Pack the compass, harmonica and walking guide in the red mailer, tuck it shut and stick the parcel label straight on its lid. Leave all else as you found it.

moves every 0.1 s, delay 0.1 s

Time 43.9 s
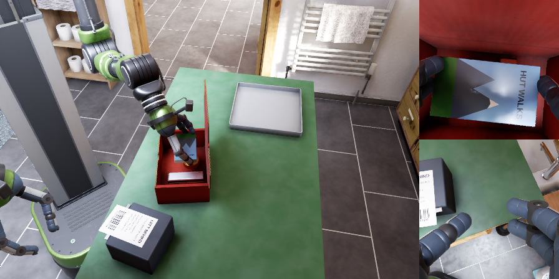C545 R420637326553579468455495411034t500474645i512525647m488525647e339626394 L485657405548588506506503400093t500555646i512449647m488441646e411635487

L502517500499499503500
L503530500499499504500
L503538500500499504500
L502538500500500503500
L501533500
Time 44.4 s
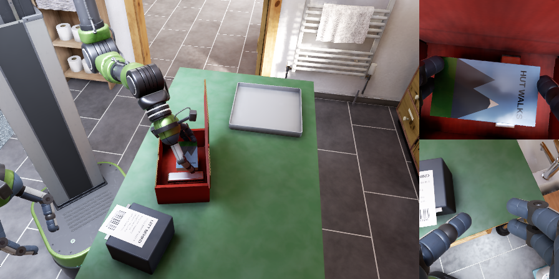C545 R420637326553579468455495411034t500474645i512525647m488525647e339626394 L486668404544590506507503400093t500555646i512449647m488441646e411635488

L501525501499500501500
L500518501
hold
hold
hold
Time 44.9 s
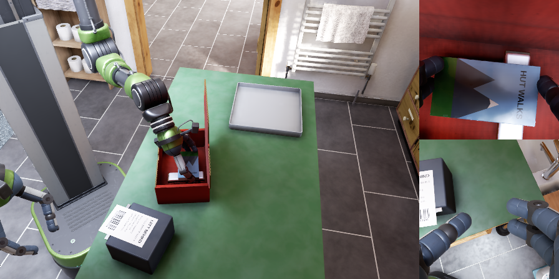C545 R420637326553579468455495411034t500474645i512525647m488525647e339626394 L486675404543590505507502400093t500555646i512449647m488441646e410635489

hold
Lt500491501i500505500m500510501
Lt500500501i500500501m500500501
Lt500502500i500498500m500499500
Lt500502500i500497500m500498500
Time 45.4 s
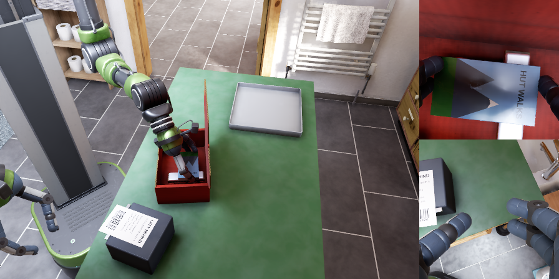C545 R420637326553579468455495411034t500474645i512525647m488525647e339626394 L486676404543590505507502400096t500557646i512448647m488439647e410635489

Lt500503500i500496500m500497500
Lt500508500i500488500m500493500
Li500486499
Li500488498m500497500
hold
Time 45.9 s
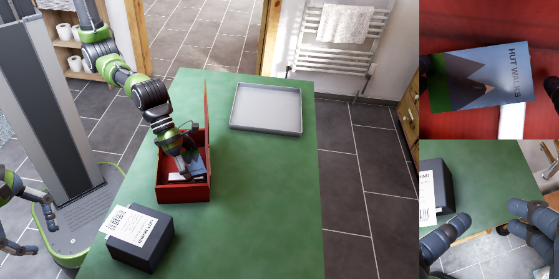C545 R420637325553579468455495411034t500474645i512525647m488525647e339626394 L486676404543590505507502400114t500565646i512436647m488431646e410635489

Li500500499m500502500
L500498501i500503501m500504501
L500497501i500503501m500504500
L499491501
L498482500500500499500m500501500
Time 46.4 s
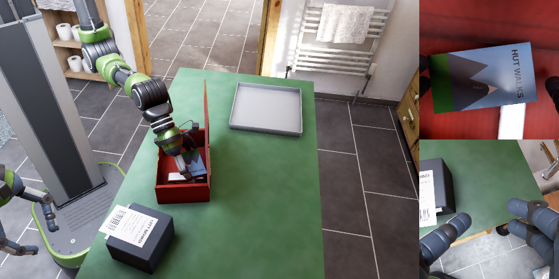C545 R420637326553579468455495411034t500474645i512525647m488525647e339626394 L486675404543590505507502400113t500566646i512435647m488435647e410635489

L494471500500502498500
L488460500500505497500
L484455500500513496500
L483455498499522496500
L484459496498531496500
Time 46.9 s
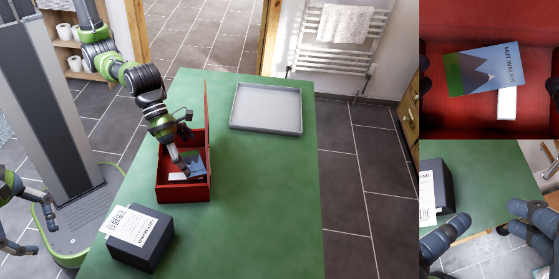C545 R420637325553579468455495411034t500474645i512525647m488525647e339626394 L482661404547588500496502400113t500566646i512435647m488435647e409635490

L484462495497536497500
L483464494496538497500
L482466493496538497500
L481467492496538497500
L481468491497538497500
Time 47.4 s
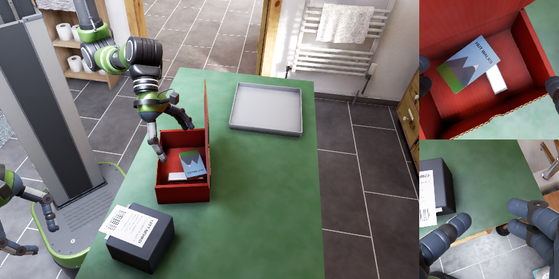C545 R420637326553579468455495411034t500474645i512525647m488525647e339626394 L475647400544586473448499415113t500566646i512435647m488435647e409635491

L480468491497538497500
L481469491497538497500
L482470491497537497500
L484473492497534498500
L487479494498527498500
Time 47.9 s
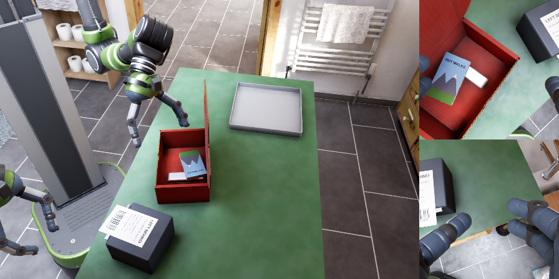C545 R420637325553579468455495411034t500474645i512525647m488525647e339626394 L468636396529583452415500447113t500566646i512435647m488435647e414634486

L492487497
hold
hold
hold
hold
hold
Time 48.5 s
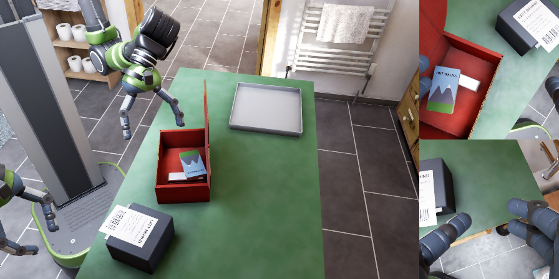C545 R420637326553579468455495411034t500474645i512525647m488525647e339626394 L465631395521582446407500464113t500566646i512435647m488435647e419633482

B500496506
B500489516
B500481528
B501474538
B501467548
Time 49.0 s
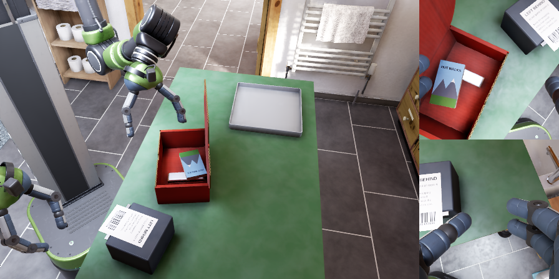C545 R426636327555579472461495408034t500474645i512525647m488525647e340626390 L467632400525582448410500457113t500566646i512435647m488435647e413633483

B502460558
B502455566
B503451573
B503448577
B504446581
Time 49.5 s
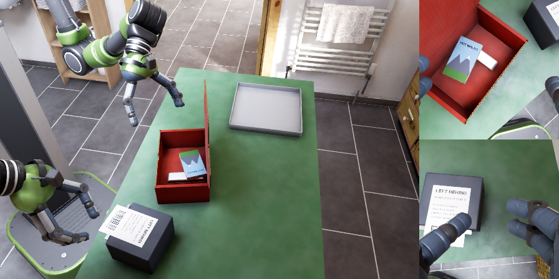C545 R444636334560579486484495401034t500474645i512525647m488525647e345626374 L465631414537582455422500437113t500566646i512435647m488435647e394633482

B504445582
B504445582
B503446580
B503449576
B503452571
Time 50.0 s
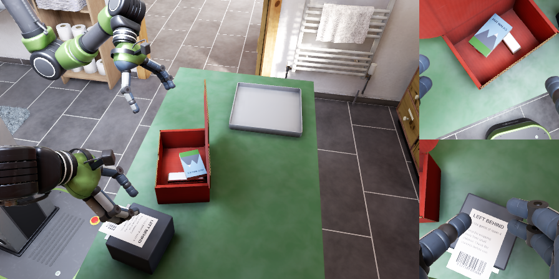C545 R460637346562579503511495401034t500474645i512525647m488525647e354626360 L460631428547582466442500419113t500566646i512435647m488435647e375633477

B502457564
B502462557
B501469547
B501475537
B500483525
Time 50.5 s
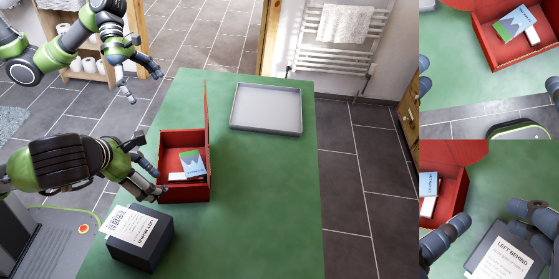C545 R471637358560579516531495405034t500474645i512525647m488525647e365626350 L454631439553582477460500408113t500566646i512435647m488435647e360633468

B500491514
hold
hold
hold
hold
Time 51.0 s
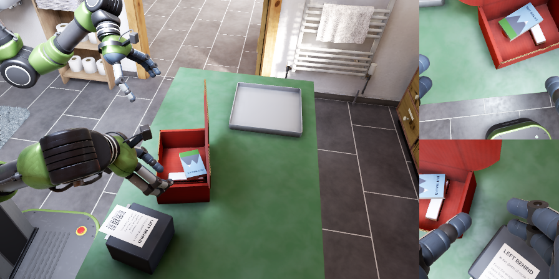C545 R473637361559579517535495406034t500474645i512525647m488525647e367626348 L452632441554582479463500407113t500566646i512435647m488435647e356633466

L499499499500501500500
hold
hold
hold
hold
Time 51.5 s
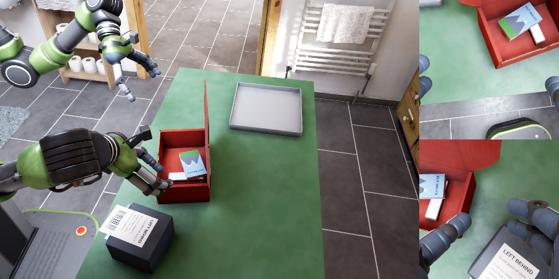C545 R473637361559579518535495406034t500474645i512525647m488525647e367626348 L452631441553582478463500407113t500566646i512435647m488435647e357633466

R503497504500498500500 L507498499500502500500t500497500i500504500m500504500
R509494507500496501500 L517497497500504500500t500489500i500512500m500512500
R517491512500493501500 L532495493500506500500t500489500i500512500
R524489516501491502500 L543494491500508500500t500489500i500511500m500511500
R529487520501488502500 L552494489500510500500t500489500i500512500m500512500
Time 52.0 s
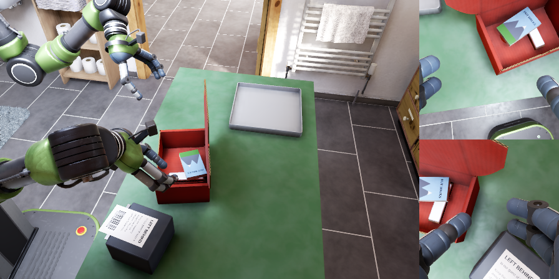C545 R476635363558579520539495408034t500474645i512525647m488525647e371624348 L458631440552582476459500409092t500556646i512446647m488446647e362632466

R533485523501486503500 L556494488500510500500t500489500i500512500m500512500
R535485524501485503500 L557494488500510500500t500489500i500512500m500512500
R536486524501485503500 L557494488500509500500t500489500i500512500m500512500
R535489521501485502500 L555495490500508499500t500489500i500512500m500512500
R532492517500486502500 L552497492500507499500t500488500i500512500m500512500
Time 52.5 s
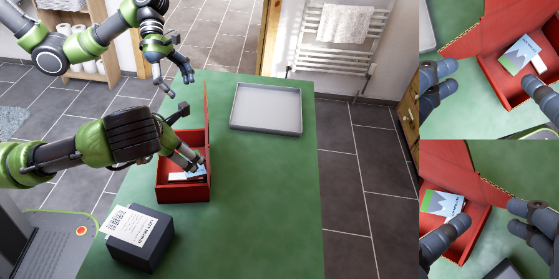C545 R490630372549581532556498417034t500474645i512525647m488525647e388612348 L481629435548582469447500415058t500539646i512464647m488464647e383622466

R526495511500489502500 L543499495500505499500t500498500i500502500m500502500
R519497507500492501500 L532499497500504499500t500492498i500506499m500506499
R511498504500495501500 L518499499t500497499i500502499m500502499
Lt500491498i500507499m500507499
L501499500t500498500i500502500m500502500
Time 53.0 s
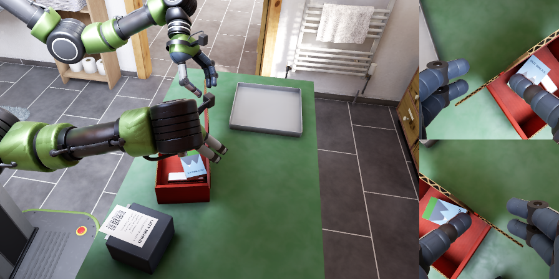C545 R499629376543582538566500425034t500474645i512525647m488525647e401598349 L496629433546582466441500419038t500528645i512473646m488473646e398611466

L499499500500500500500t500496500i500503500m500503500
Lt500502501i500499501m500499501
Lt500501501
R499502499 L499501500m500499500
R498506499 L499505499
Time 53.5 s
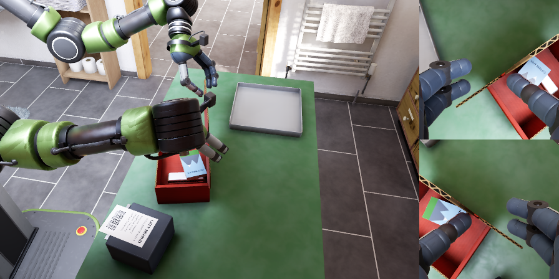C545 R499629377542582538567500426034t500474645i512525647m488525647e402596349 L496629433546582466441500419035t500526645i512474647m488474647e398611466

R498512499 L499512499
R498519499 L498519499
R498524499 L498524500
R499527500 L498527500
R499524500500501499500 L499524500500498500500
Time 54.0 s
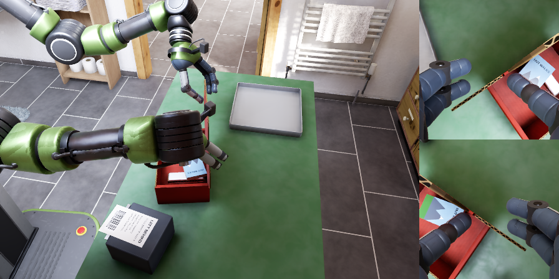C545 R499635376542582538567500426034t500474645i512525647m488525647e401597349 L496635433546582466441500419035t500527646i512474647m488474646e397612465

R500517501501504499500 L501517500500495500500
R499509501501512500500 L499510499500487500500
R495503501502524501500 L496504499498477501500
R491500502503533502500 L491500497497467501500
R488498503505539502500 L489498496495461501500
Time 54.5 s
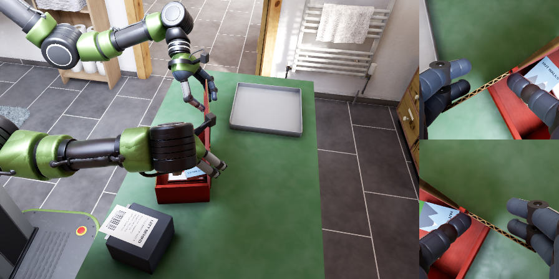C545 R500641376547582532555501416035t500474645i512525647m488525647e397602350 L497641433550582473454499411035t500527646i512474647m488474646e393615465

R488497504506541501500 L488497494494459501500
R488497506507541501500 L489497494493459500500
R489497507508534500500 L490497492492466499500m500501501
R488497507508522500500 L489497492492478499500
R489497506507511499500 L490497493493489499500m500502500
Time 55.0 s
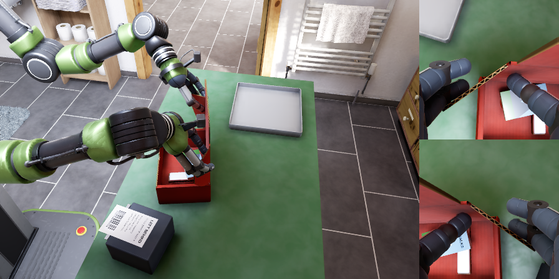C545 R496641378557582511506509401035t500474645i512525647m488527647e382617354 L493641431558582495505491401035t500526645i512474647m488473647e379624460

R492498504 Lt500501500m500503499
Rt500498500m500497499 L496499497m500505499
R498499502m500495499
Rm500494499 Lm500507498
Rt500499501m500493499 Lt500501500
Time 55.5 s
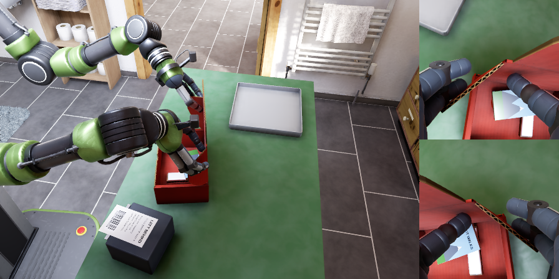C545 R493640379558581511500514401037t500474645i512525647m488530647e377620355 L491640430558581495511486402036t500526645i512474647m488471648e375626460

R498499501t500503501i500496500m500496499 L498499499t500496500i500505500m500504499
R494499503501499500500t500504500i500495500m500498499 L495499497499502499500m500502499
R490500504503497500500t500506500i500495500 L491499496498504499500t500495500i500506500
R489500505504496500500t500506500i500495500m500498499 L490499494497506499500t500495500i500506500m500502499
R490499505504494499500t500505500i500495500m500498499 L491499494496507499500t500495500i500506500m500502499
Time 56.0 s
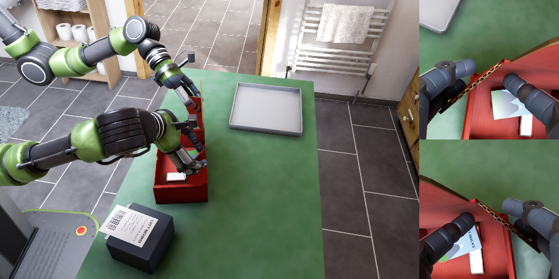C545 R492640379558580513501516401031t500478646i512521647m488533647e376621355 L490640429559580493509485402030t500522645i512480647m488469647e374627460

R492499506503494499500t500506500i500495500m500498499 L493499493496507499500t500495500i500506499m500501499
R493499507503494500500t500506500i500495500m500499500 L494499493497506499500t500495500i500506499m500501499
R494499507503495500500t500506500i500499500m500499500 L495499493497506500500t500495500i500501500m500501500
R495499507503495500500t500506499i500499499m500499499 L495499492497506500500t500495500m500501500
R495500507503495500500t500506500m500499500 L496499492498506500500t500495500m500501500
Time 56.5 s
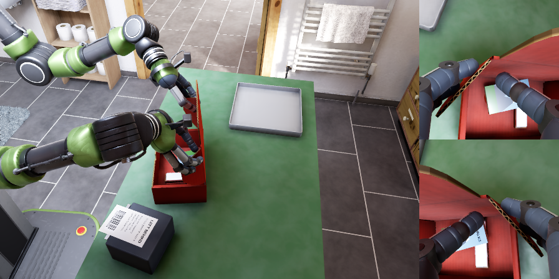C545 R489640381557579521508520402025t500487646i512521648m488538647e375622354 L487640427559579485501480402025t500514645i512481648m488463647e373628461

R496500507502494500500t500505500m500500499 L496500492498505500500t500495500i500504498m500501499
R497500507502494500500t500505500i500496499 L497500492498505500500t500495500i500505498m500500499
R497500507t500504497i500491497m500495499 L498500493498505500500t500495500i500505498
R498500506501496500500t500513492i500481494m500484498 L498500494t500496498i500510497m500505500
R498501506t500521486i500472490m500475496 L498501495t500487492i500520494m500515498
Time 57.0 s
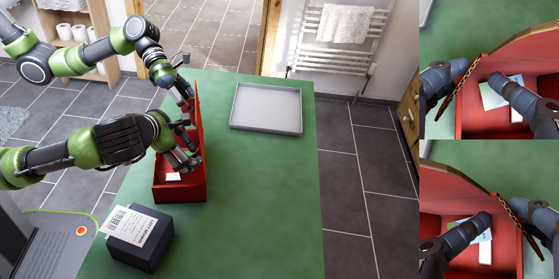C545 R488640383556578526513522403021t500495644i512527648m488540646e375621354 L486640425558579480496478403024t500507645i512473648m488459646e373627461

Rt500520487i500470489m500477495 L498501495t500479486i500529490m500524496
R498499506t500512492i500471489m500483496 Lt500480486i500531488m500523495
Rt500509495i500471489 Lt500488492i500530489m500517496
Lt500491495i500530489m500513497
hold
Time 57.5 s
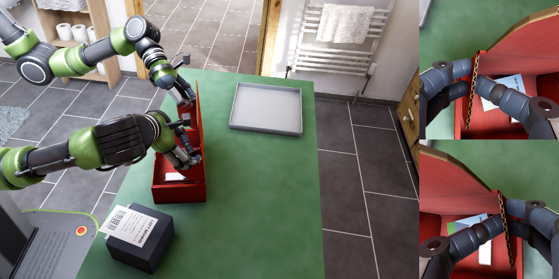C545 R488640383556579526514522403000t500508637i512523647m488526645e375621354 L486640425558579479495478403000t500492636i512477647m488474645e373627461

Rt500509494
Ri500470489
hold
R498499506501501500500 L499500495499500500500
R498500507501505500500 L499500494499497499500
R497500508502509499500 L498500493499493498500
R496501509502512498500 L496501492499491496500
R492502509502512496500 L492503491499491493500
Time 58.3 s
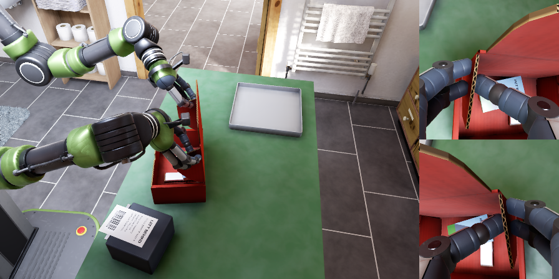C545 R488640384558578523509522403000t500508637i512523647m488526645e374622354 L487640425559578482499478403000t500492637i512477647m488474645e372628461

R486505508502509494500 L486505491498493489500
R480508507502505492500 L480509492499496485500
R476511506502502490500 L475513493499499481500
R474515505502499488500 L473516493500501480500
R474518504501497488500 L472519494501503479500i500531488
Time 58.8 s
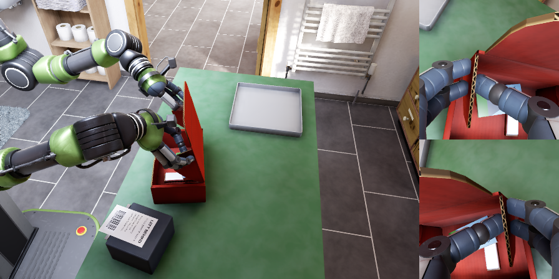C545 R484642384567573516498524403000t500508637i512523647m488526645e363628356 L482642423572568489507477403000t500492637i512477647m488474645e359632461

R476519504501495489500 L474521494501504480500t500490493
R479520504500494491500m500488496 L478521495502504482500i500530489m500513496
R483518504500494493500t500510493 L483519496502504486500
R488515504500495495500 L487516496502504490500
R492512504500496497500 L491512496501504494500
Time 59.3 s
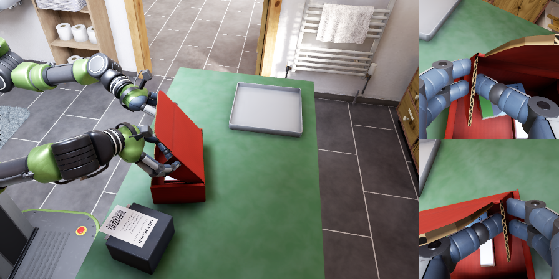C545 R476647384577561518504523403000t500507638i512522647m488525645e348633355 L473647423588547488499478402000t500492637i512477647m488474645e341635464

hold
Rt500511492i500472490
L498504495
hold
hold
